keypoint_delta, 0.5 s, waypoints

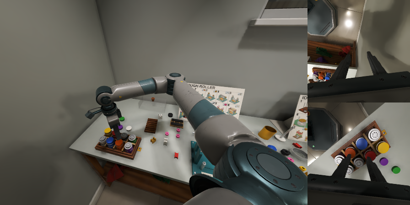R -210 497 376, 0 100 0, -51 0 86, 54. L -552 341 -17, -3 96 26, -99 0 -10, 58. Base. Head -36 36. Camera 610, 0 59 81, 100 0 0

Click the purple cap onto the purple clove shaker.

R463516621500500502498498502 L500500501 B500500500 E501500
